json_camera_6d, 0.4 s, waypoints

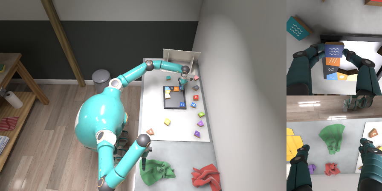R 6 373 1159, 2 60 80, 4 -80 60, 126, tips 0 -75 146, 12 74 147, -12 74 147. L 349 -71 1735, 2 59 81, -6 81 -59, 42, tips 0 29 145, 12 -30 146, -12 -29 146. Base. Camera 1412, -2 -60 -80
{"right": {"position": [0.006, 0.373, 1.159], "rotation": [-0.999, -0.020, 0.037, 0.039, -0.801, 0.597], "gripper": 0.126, "thumb": [0.000, -0.075, 0.146], "index": [0.012, 0.074, 0.147], "middle": [-0.012, 0.074, 0.147]}, "left": {"position": [0.349, -0.071, 1.735], "rotation": [0.998, 0.033, -0.050, -0.056, 0.805, -0.590], "gripper": 0.042, "thumb": [0.000, 0.029, 0.145], "index": [0.012, -0.030, 0.146], "middle": [-0.012, -0.029, 0.146]}, "base": [0.000, 0.000, 0.000]}

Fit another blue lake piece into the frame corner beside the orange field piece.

{"right": {"position": [0.006, 0.373, 1.159], "rotation": [-0.999, -0.020, 0.038, 0.038, -0.801, 0.598], "gripper": 0.126, "thumb": [0.000, -0.075, 0.146], "index": [0.012, 0.074, 0.147], "middle": [-0.012, 0.074, 0.147]}, "left": {"position": [0.348, -0.066, 1.742], "rotation": [0.998, 0.033, -0.050, -0.056, 0.805, -0.590], "gripper": 0.027, "thumb": [0.000, 0.010, 0.139], "index": [0.012, -0.014, 0.142], "middle": [-0.012, -0.014, 0.142]}, "base": [0.000, 0.000, 0.000]}
